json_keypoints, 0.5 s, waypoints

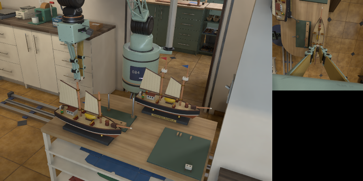R 839 -184 1140, 1 3 -100, 96 -28 0, 14. Base. Camera 1814 217 1635, -87 -12 -49, -16 99 4
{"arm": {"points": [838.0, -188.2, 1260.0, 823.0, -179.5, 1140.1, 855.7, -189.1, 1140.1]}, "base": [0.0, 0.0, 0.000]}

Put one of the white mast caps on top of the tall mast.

{"arm": {"points": [835.3, -192.5, 1255.9, 827.1, -185.9, 1136.0, 846.3, -191.5, 1136.0]}}
